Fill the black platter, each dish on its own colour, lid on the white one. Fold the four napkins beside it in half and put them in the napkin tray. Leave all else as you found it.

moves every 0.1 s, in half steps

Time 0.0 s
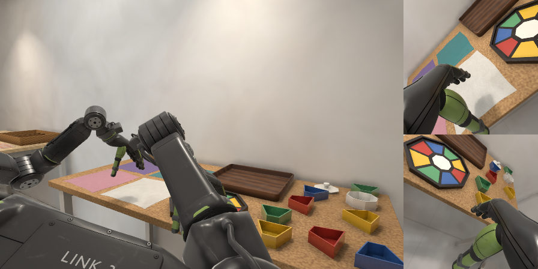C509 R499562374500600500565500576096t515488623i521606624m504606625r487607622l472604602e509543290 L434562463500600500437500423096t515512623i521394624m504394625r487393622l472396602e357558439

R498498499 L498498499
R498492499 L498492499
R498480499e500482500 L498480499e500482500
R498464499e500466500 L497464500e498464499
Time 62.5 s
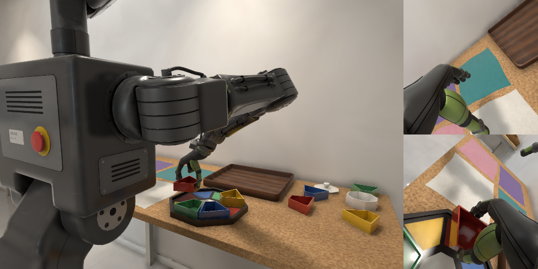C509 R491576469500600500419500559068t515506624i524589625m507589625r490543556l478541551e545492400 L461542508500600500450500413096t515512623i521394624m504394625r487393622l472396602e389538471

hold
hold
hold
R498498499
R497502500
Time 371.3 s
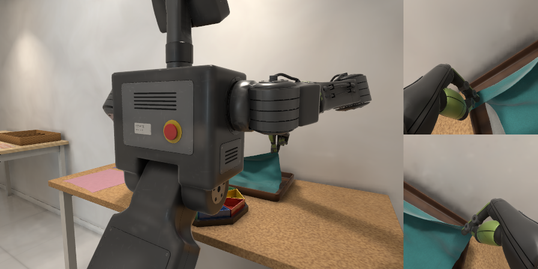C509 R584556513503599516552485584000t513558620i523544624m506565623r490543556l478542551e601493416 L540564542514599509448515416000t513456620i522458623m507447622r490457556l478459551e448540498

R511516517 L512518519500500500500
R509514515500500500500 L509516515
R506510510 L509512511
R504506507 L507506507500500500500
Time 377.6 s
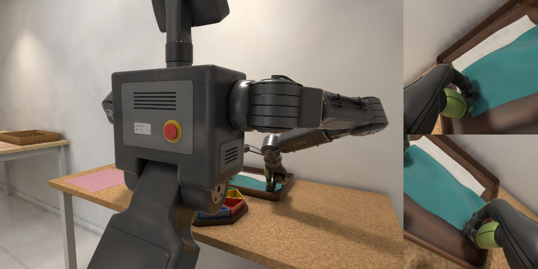C509 R572588482494600502553502585000t512549620i523549623m506562625r490541561l479540556e607508407 L532587521506600496447500415002t514461622i523446624m506442624r490459563l479460557e441552490

Rt504475505i502512502r500499505l500500502 Li500492501m500496502r500500502l500500502
Rt501491502i500504500r500500502
Rt499501500l500500502 Lr500500502
Ll501500501
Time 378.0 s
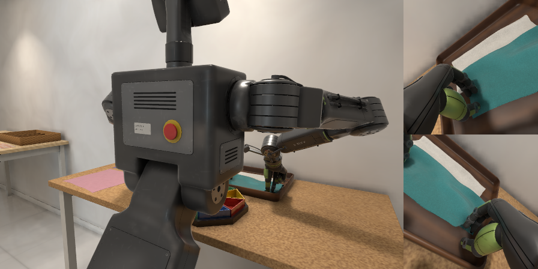C509 R572588482494600502553502585017t516528625i524560625m506561626r490540566l478540558e607508407 L532587521506600496447500415016t515469625i523438625m506437626r490459564l478460558e441552490

Lr500501501
Rt500501500l501499501 Lr500501501
Ll500500501
hold
R499496498 L499494498
R499492498 L499490498
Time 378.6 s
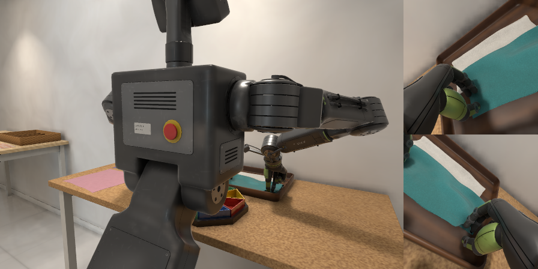C509 R572588482494600502553502585014t515532624i524561625m506561626r490540566l479539560e607508407 L532587521506600496447500415017t515469625i523438625m506437626r490460566l479461560e441552490

R499484498 L497484499
R499478498 L497480499502500499500
R499476498502500499500 L497476499
R499476498 L497476499
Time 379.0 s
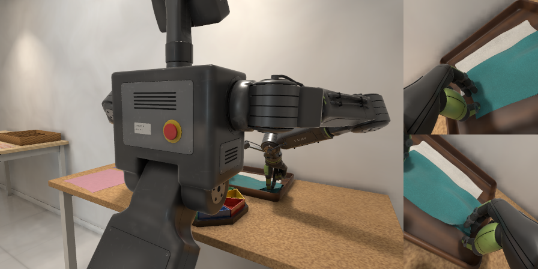C509 R572584482494600502553501585014t515532624i524561625m506561626r490540566l479539560e607506406 L532583521506600497447501415017t515469625i523438625m506437626r490460566l479461560e441551491

R499474498 L497476499
R499474498 L497476499502500499500
R501480497502500499500 L498478501
R501484497 L498484501
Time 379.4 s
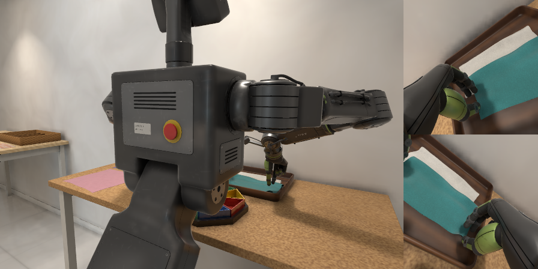C509 R572579482495600503553500585014t515532624i524561625m506561626r490540566l479539560e608504406 L532579521507600498447502415017t515469625i523438625m506437626r490460566l479461560e441549492

R499490498 L499490498
hold
L499496498
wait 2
R503484508t500489500i500512500m500512500 L499490506t500511500i500488500m500489500
